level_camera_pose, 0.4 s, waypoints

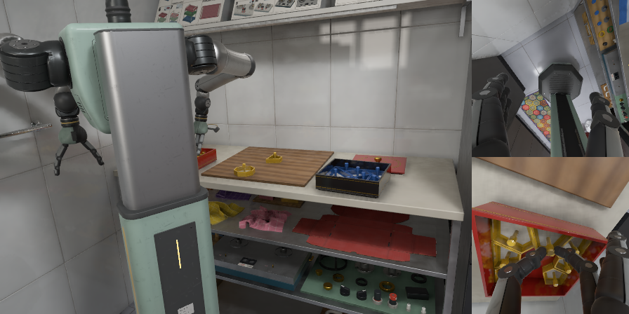R -215 413 1632, -19 98 -9, -10 -11 -99, 10, tips 0 -15 145, 23 93 137, 0 13 147, -23 89 139. L -593 329 1201, 0 100 0, 87 0 50, 126, tips 0 76 145, 23 -74 147, 0 -74 147, -23 -74 147. Base. Camera 495, -2 27 96, 100 7 0
R446603658481598491490489401010t500500500i500500500m500500500r500500500 L352582550500600500587500550126t500500500i500500500m500500500r500500500 B500500500

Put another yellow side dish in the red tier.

R446608658481598491490489401000t500505499m500493498
